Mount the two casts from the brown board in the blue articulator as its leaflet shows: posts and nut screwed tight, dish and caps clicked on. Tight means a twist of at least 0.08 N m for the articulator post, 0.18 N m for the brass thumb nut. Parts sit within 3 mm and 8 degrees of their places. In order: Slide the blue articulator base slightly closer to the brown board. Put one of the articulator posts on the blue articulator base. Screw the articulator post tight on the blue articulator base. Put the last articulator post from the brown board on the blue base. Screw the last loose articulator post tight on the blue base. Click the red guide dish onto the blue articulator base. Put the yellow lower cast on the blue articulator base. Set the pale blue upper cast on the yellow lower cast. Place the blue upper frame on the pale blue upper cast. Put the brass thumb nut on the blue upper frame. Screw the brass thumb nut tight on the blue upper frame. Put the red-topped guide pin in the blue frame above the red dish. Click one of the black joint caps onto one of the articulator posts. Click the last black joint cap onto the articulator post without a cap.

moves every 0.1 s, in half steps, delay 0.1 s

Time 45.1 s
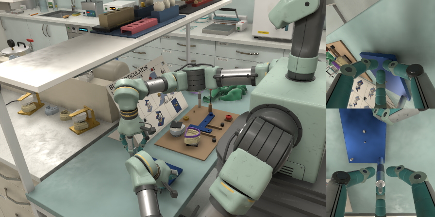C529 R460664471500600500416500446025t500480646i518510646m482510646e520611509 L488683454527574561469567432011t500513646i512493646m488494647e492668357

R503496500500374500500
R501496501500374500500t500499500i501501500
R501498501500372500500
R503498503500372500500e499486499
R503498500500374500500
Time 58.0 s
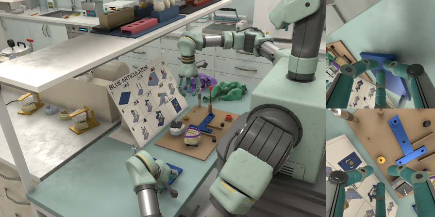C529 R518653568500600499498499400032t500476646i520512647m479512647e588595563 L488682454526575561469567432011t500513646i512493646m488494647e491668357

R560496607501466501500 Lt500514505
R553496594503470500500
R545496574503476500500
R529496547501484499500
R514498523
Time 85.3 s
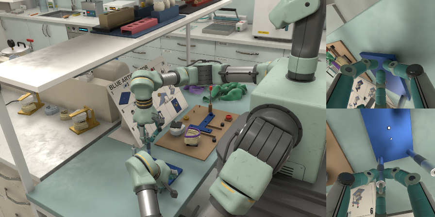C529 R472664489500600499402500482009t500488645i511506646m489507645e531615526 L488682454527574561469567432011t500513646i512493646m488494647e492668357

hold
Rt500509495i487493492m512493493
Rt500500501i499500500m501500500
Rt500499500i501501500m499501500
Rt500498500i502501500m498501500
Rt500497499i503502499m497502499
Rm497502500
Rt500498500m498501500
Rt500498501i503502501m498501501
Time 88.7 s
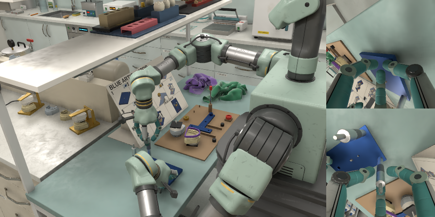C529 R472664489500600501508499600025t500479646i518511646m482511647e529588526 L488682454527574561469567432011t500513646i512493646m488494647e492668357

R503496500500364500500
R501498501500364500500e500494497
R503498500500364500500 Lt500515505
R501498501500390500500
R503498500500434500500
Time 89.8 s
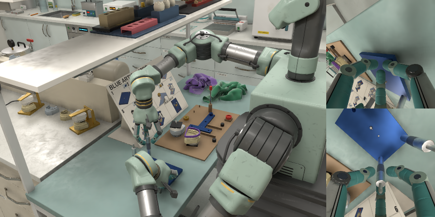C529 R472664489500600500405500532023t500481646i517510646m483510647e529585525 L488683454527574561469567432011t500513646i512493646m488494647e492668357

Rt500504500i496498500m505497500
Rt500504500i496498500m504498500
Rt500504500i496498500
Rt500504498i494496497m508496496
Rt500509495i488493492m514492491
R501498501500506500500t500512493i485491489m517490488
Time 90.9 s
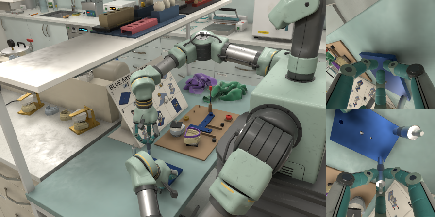C529 R472664489500600500420500560010t500487645i512506645m489506646e529586525 L488683454527574561469567432011t500513645i512493646m488494647e492668357

R503498500500626500500t500516491i479489486m521487485 Lt500515506
R503498500500626500500t500518490i477488484m524486483e501520504
R503498500500626500500
R503498500500626500500m523486483
R501498501501628501500 Lt500515506
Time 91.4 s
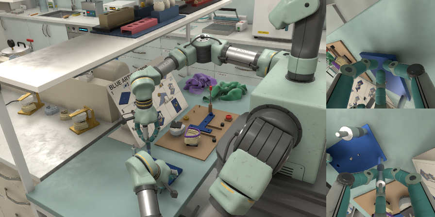C529 R472664489500600500513500599009t500487645i511506645m489506646e530589526 L488683454527574561469567432011t500513645i512493646m488494647e491669357

R501498501500628500500
R501498501500628500500e500522503
R503498500500626500500
R503498500500626500500
R503498500500626500500
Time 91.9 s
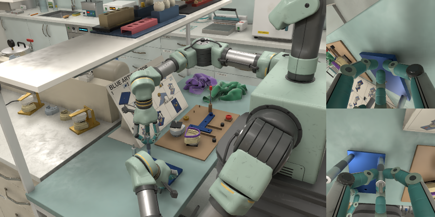C529 R472664489500600500589500545009t500487645i511506645m489506646e530593527 L488682454527574561469567432011t500513646i512493646m488494647e491668357

R501498501500626500500
R503498500501626499500e497528500
R501498501501626499500
R503498500500628500500
R503498500500628500500
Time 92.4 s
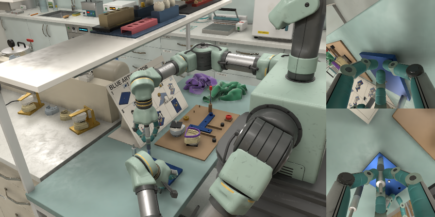C529 R472664489501600500588499453009t500487645i511506645m489506646e530598528 L488682454527574561469567432011t500513646i512493646m488494647e492668357

R503498500500626500500
R503498500500626500500
R503498500500626500500
R503498500500624500500
R503498500500606500500t500515491i480490486m520486485
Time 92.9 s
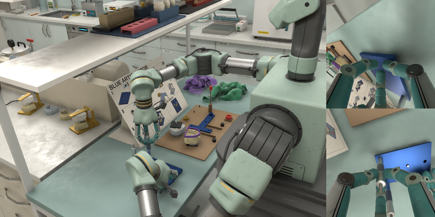C529 R472664489500600500511500401009t500487645i511506645m489507646e531603528 L488683454527574561469567432011t500513646i512493646m488494647e492668357

R503498500500586500500t500512494i483493491m515488490e497526494
R503498500500566500500t500514492i480493488m516485487
R503498500500554500500t500516491i476493486m518483486
R503498500500544500500t500518489i473493483m519481483
R503498500500538500500m519480483
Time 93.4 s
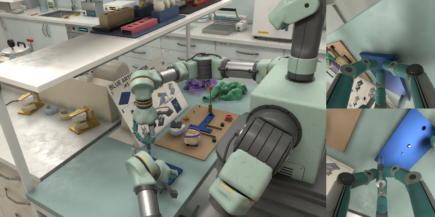C529 R472664489500600500451500413010t500487645i513504645m491509645e531608528 L488683454527574561469567432011t500513646i512493646m488494647e491669357

R504498499500532500500i472494483m518479483
R504498499500526500500i472495483m517478484
R504498499500522500500
R504498499500518500500
R504498499500518500500i471497483m516477484
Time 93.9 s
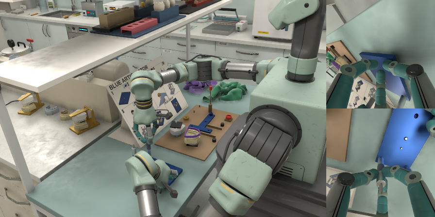C529 R472664489500600500429500429010t500488645i514503645m492509645e531610528 L488683454527574561469567432011t500513646i512493646m488494647e491669357

R504498499500516500500
R504498499500516500500t501517490m515476484
R504498499500514500500
R504498499500512500500t501517490i470499483m515474483
R503498500500510500500
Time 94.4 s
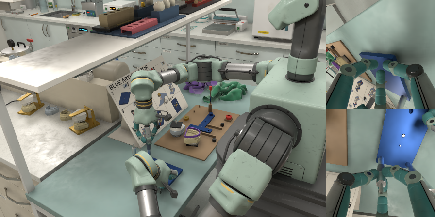C529 R472664489500600500421500439009t500488645i513503645m493510645e531611527 L488683454527574561469567432011t500513646i512493646m488494647e491669357

R501498499500508500500
Rt501518490i470501484m514473483
Rt501518490m514472483
R503498500t501518490i470502484
Rt501518489i471503484m514471482
Rt501514492i477499488m513478486
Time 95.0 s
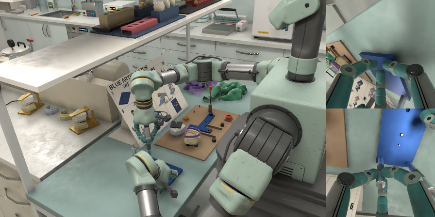C529 R472664489500600500418500442009t500487645i512502645m492509645e531611527 L488683454526574561469567432011t500513646i512493646m488494647e491669357

Rt500505498i493500497m505493497
Rt500499500i501500500m500501500
R501498501t500498500i502501500m499501500
Rt500497500i502502500m497501500
Rt500496500i503503500m496501500
Rt500487500i511510501m486504500
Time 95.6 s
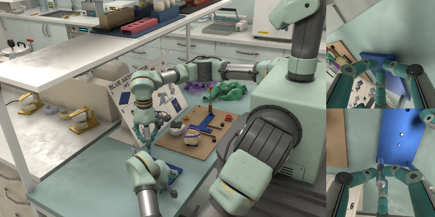C529 R472664489500600500418500443015t500484646i515503645m490512646e531611527 L488683454527574561469567432011t500513646i512493646m488494647e491669357

Ri510509501
Rt500492500i507507501m490502500
Rt500497501i503504501m495501501
hold
hold
hold
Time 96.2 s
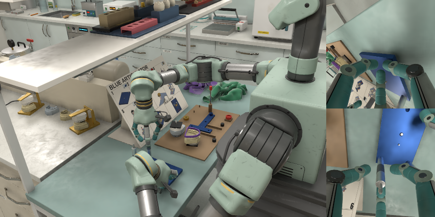C529 R472664489500600500418500443041t500471646i525513646m476515646e531611527 L488683454527574561469567432011t500513646i512493646m488494647e491669357

R503496500m500499500
R503492500 L503504500
R503476500 L503490500
R503458503 L500474497
R508440506 L486454486
R520436511500498500500 L471438470t500508502
R546456530500494500500 L449420454t500495498
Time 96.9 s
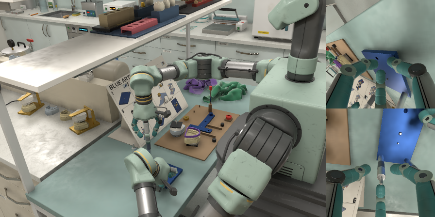C529 R472659489500600500418500443042t500471647i525514647m475514647e531607528 L488679453527575561470567432019t500525651i512493646m488494647e489667357

R573484551500492500500 L438410443t500489496
R594508570499490499500 L430402437t500489496
R603518576499488499500 L430402437
R604520577499488499500 L430404437
R604520574500488500500 L433408440t500499500
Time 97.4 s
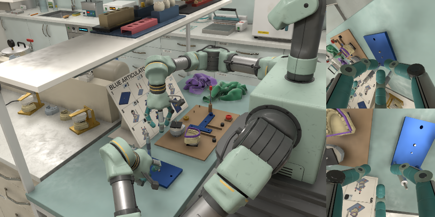C529 R487655500500600500422500438042t500471647i525514647m475514647e543605542 L474660441527575561469567432012t500515647i512493646m488493647e479653349

R604520574500488500500 L444422449
R604520574500486500500 L458440460
R606522576499486499500 L478466477
R604522574499488499500
R604524574500488497500
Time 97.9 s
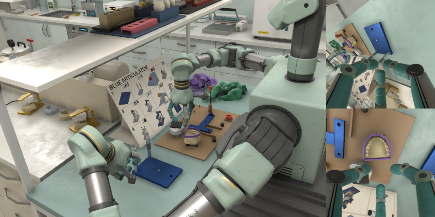C529 R509660517499600500428499430042t500471647i525514647m475514647e568608556 L462645430527575561470567432012t500514647i512493646m488493647e473640343

R604524574501488499500
R604522574501488499500 L503498500
R604520574500488500500
R603520576500488500500
R603518576500488500500
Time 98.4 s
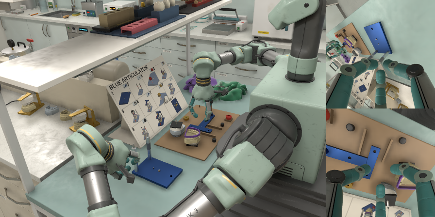C529 R532666534500600500435500424042t500471647i525514647m475514647e596609563 L462645430527575561470567432012t500514647i512493646m488493647e473640343

R603518576500488500500
R603518576500488500500
R597518573500488500500
R589518567501488499500
R565522549
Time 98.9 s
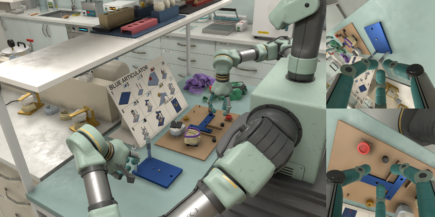C529 R554670551500600499442499418042t500471647i525514647m475514647e624606562 L462644430527575561469567432012t500514647i512493646m488493647e473640343

R541524530501494499500
R518518513
hold
hold
hold
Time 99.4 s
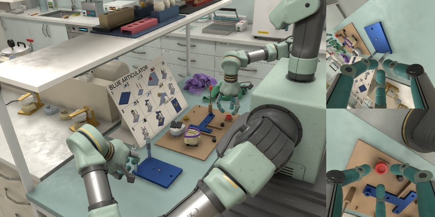C529 R563675558500600499446500416042t500471647i525514647m475514647e632605559 L462644430527575561469566432012t500514647i512493646m488493647e473640343

hold
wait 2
R500498497
R499498496
hold
hold
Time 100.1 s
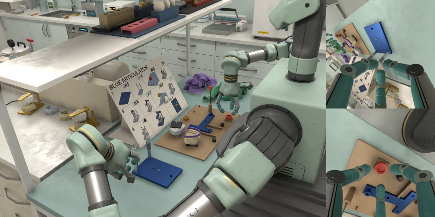C529 R563675558500600500446500416042t500471647i525514647m475514647e632605559 L462645430527575561469567432012t500514647i512493646m488493647e473640343

hold
R503516497
R503534497
R503542497
R501536499
R500522497
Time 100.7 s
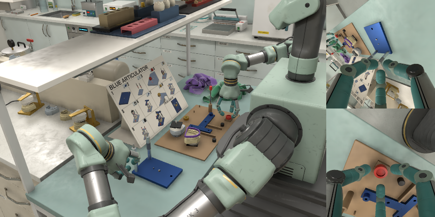C529 R563680558501600500446500416042t500471647i525514647m475514647e632606559 L462645430527575561469567432012t500514647i512493646m488493647e473640343

hold
hold
hold
Rt500504500i496498500m504498500
Rt500505500m505497500
Rt500505500i495498500m505497500
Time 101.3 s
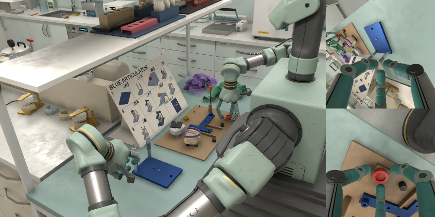C529 R563683557500600500446500416041t500471647i525514647m475514647e631607560 L462644430527575561469567432012t500514647i512493646m488493647e473640343

Rt500505500i495498500m505497500
Rt500505500i496498500m504498500
Rt500504499i495497498m506497498
Rt500511495i486491493m515491492
Rt500508497i489494495m512493494
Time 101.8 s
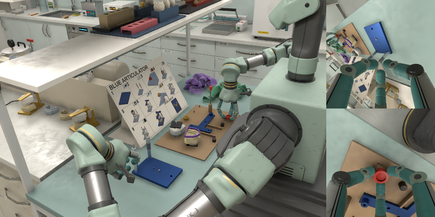C529 R563683558500600500446500416026t500479647i519511647m482511647e631607560 L462645430527575561469567432012t500514647i512493646m488493647e473640343

R503494497t500507497m513493494
R501478496
R497462491m511494495
R482458465
R468466433
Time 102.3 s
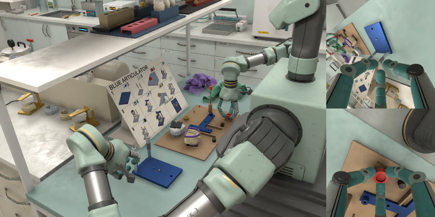C529 R563680557500600500446500416022t500481646i517509646m483509646e632607559 L462644430527575561469567432012t500514647i512493646m488493647e473640343

R451476402500498500500
R443482388e411518518
R439484381500496500500m509494495
R439486378t500506497i491497496
R439488378
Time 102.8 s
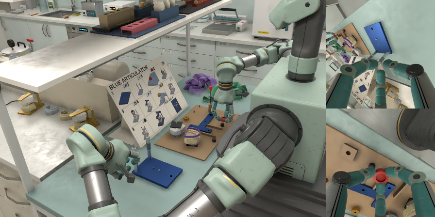C529 R554675540500600500447500415022t500481646i517509646m483509646e618609562 L462644430527575561469566432012t500514647i512493646m488493647e473640343

R439488378499498501500
R437488379t500508497i490495496m512494495
R433488381500496500500i489494495m513493494
R429492385t500509496i489494494
R423498388499496499500t500508496e346522449
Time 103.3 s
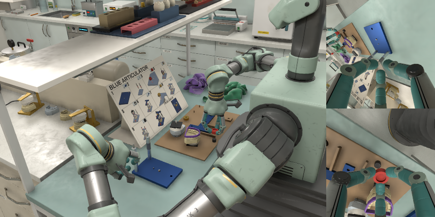C529 R540673514500600500448500414022t500481646i516510646m483509646e587616561 L462645430527575561469566432012t500514647i512493646m488493647e473640343

R417504393t500508497i490495495m512494494e356518440
R412506399
R407508403499498501500
R406510407499496501500
R406512407t500507497i491496496m511494495
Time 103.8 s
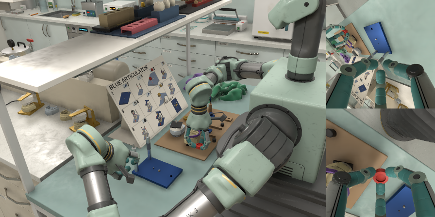C529 R521673490501600500450500413022t500481646i516509645m483509646e555620547 L461645430527575561470567432012t500514647i512493646m488493647e473640343

R405512409t500508496i490495495m512493494
R407512412500498503500t500509496i489495495m513492493
R414514419500496503500t500510495i488494494m514491492
R437520439i487494494
R462524462
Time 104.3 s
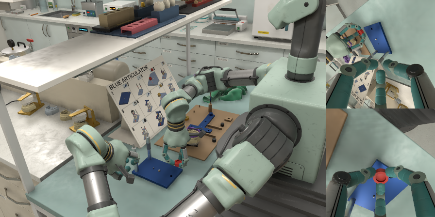C529 R498677467501600500452500412021t500482646i516509645m483509646e534622527 L461645430527575561470567432012t500514647i512493646m488493647e473640343

R486518483t500510495i486493493m516491491
R497508494t500507497i491496495m511493494
hold
Ri490495495m512493494
Rt500508496i489495495m513493493
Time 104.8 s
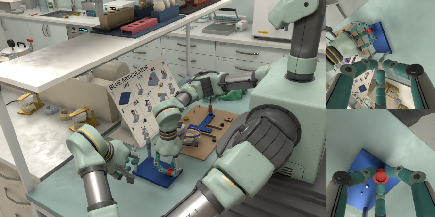C529 R492680462500600500453500412022t500481645i516509645m483509646e530625521 L462645430527575561469567432012t500514647i512493646m488493647e473640343

Rt500509496i488494495m514492493
hold
R504498501i487494494
R506498503
Ri488494494
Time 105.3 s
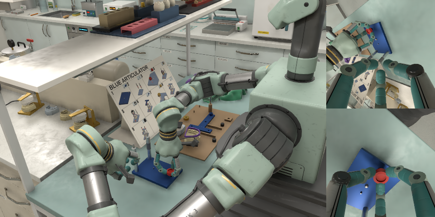C529 R492680462500600500453500412021t500482645i516509645m483509646e530625521 L461645430527575561470567432012t500514647i512493646m488493647e473640343

Rm513492493
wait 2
R503500503499500501500
R504504504497500503500t500508497i489495495m513493494
R504506504
R504508501
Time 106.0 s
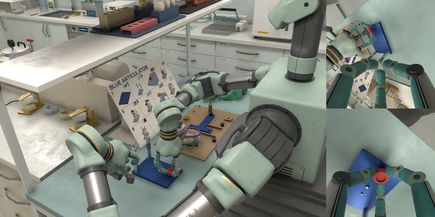C529 R493681462500600499453499412022t500481645i516509645m483509646e531625522 L461645430527575561470567432012t500514647i512493646m488493647e473640343

R503510500m512493494
R504512499i490495495
R503514500t500507497i490496496
R503514500m511494495
Ri491496496
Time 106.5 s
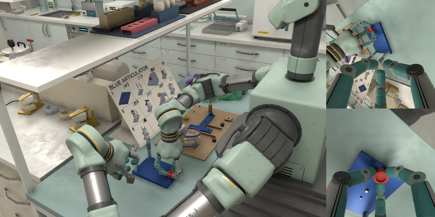C529 R493683462499600498453498412022t500481646i516509645m483509646e532627522 L461645430527575561470567432012t500514647i512493646m488493647e473640343

Rt500508497i489495495m512493494
Rt500510495i486493493m514491492
Rt500511495i484492492m516490491
R504508501
R504506501t500513494i481491490m519489489
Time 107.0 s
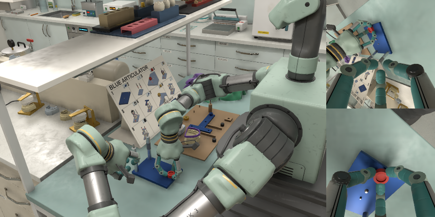C529 R493684462499600499453498412021t500482645i516509645m484509646e532628522 L462645430527575561470567432012t500514647i512493646m488493647e473640343

R504500501t500514494
R504492501
hold
R503492500t500511495i485493492m516490491
R503492500i484492492m517490491
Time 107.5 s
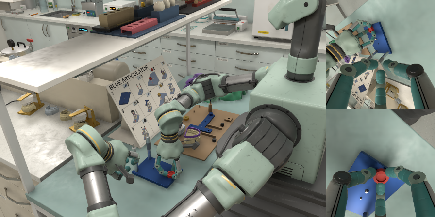C529 R493684463499600498453498412021t500482645i516509646m484509646e532627522 L461645430527575561470567432012t500514647i512493646m488493647e473640343

Rm516490491
Rt500510495i485493492m516491491
Ri487494493m515492492
Rt500507497i490495495m511494495
Rt500503499i496498499m504498499
Rt500499500i501500500m499500500
Rt500498500i502501500m498501500
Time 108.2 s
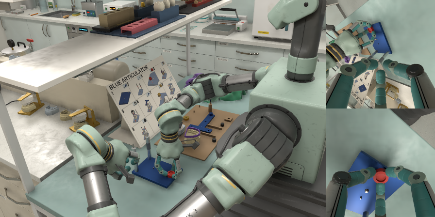C529 R493683463499600498453498412022t500481646i516509646m483509646e532627522 L461645430527575561470567432012t500514647i512493646m488493647e473640343

Rt500497499i502502499m497501499
Rt500497499i503502499m497502499
Rt500488500i510506500m490506500
Rt500480501i517510501m484510500
Rt500477501i521512501m480512500
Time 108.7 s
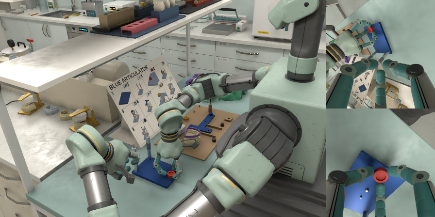C529 R493683462499600498453498412034t500475645i521512646m478512646e532627522 L461645430527575561470567432012t500514647i512493646m488493647e473640343

Rm485509500
Rt500492500
Rt500497500
hold
hold
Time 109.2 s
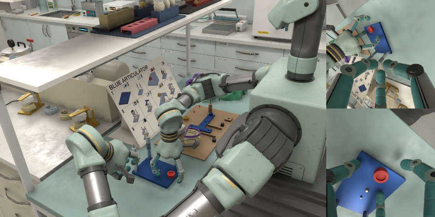C529 R493683463499600498453498412081t500451646i542524647m458524646e532627522 L461645430527575561470567432012t500514647i512493646m488493647e473640343

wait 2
R503496500
hold
R503492500
R504478501
R506462506500494500500
R513460518500482500500
R518468533501466501500
R521478544501456501500
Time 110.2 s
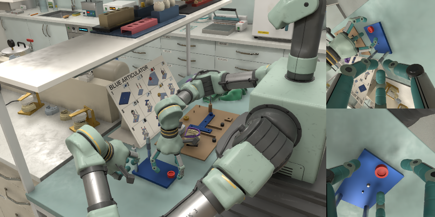C529 R493678463499600498456498410081t500451646i542524647m458524646e532623524 L461645430527575561470567432012t500514647i512493646m488493647e473640343

R522480548501454501500
R522480548500454500500
R522480545500454500500
R522482545500452500500
R522482545501452499500
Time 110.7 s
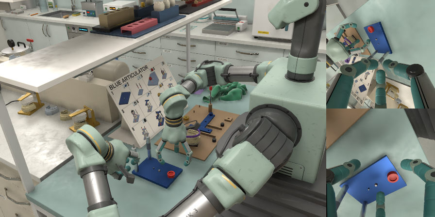C529 R497674473499600499489499401081t500451646i542524647m458524646e537616533 L462645430527575561470567432012t500514647i512493646m488493647e473640343

R521482547501452499500
R521482547500454500500
R522482548500454500500
R524484547500454500500
R524484547501454501500
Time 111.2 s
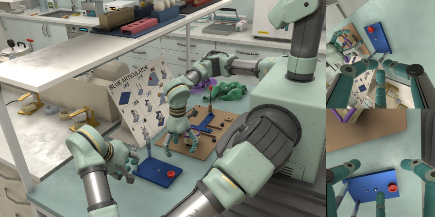C529 R502671484500600499526499403081t500451646i542524647m458524646e544610541 L461645430527575561470567432012t500514647i512493646m488493647e473640343

R522486545501454501500
R524486547501454501500
R524488547501454499500
R525488548501454499500
R527490547501452499500
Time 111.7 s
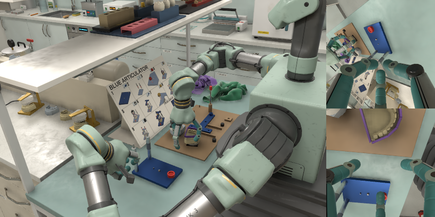C529 R506668493499600499555500416081t500451646i542524647m458524646e552603548 L461645430527575561470567432012t500514647i512493646m488493647e473640343

R527492547500452500500
R528494545500452500500
R527494547500454500500
R528494545500454500500
R528494545500454500500
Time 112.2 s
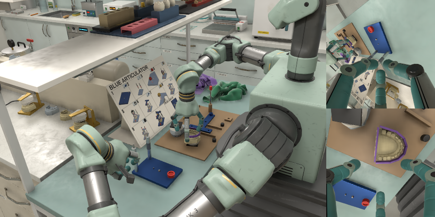C529 R511667504500600500583500445081t500451646i542524647m458524646e561598554 L461645430527575561470567432012t500514647i512493646m488493647e473640343

R527496544500454500500
R524506538500462500500
R518516530500470500500
R513516518
R506508509501492501500
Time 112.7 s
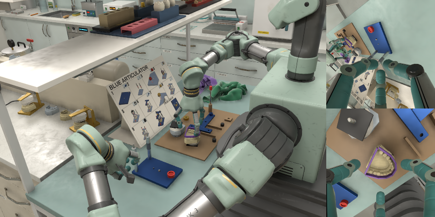C529 R516667513500600500596500472081t500451646i542524647m458524646e570596558 L462645430527575561470567432012t500514647i512493646m488493647e473640343

hold
hold
hold
R501514499
R501530499
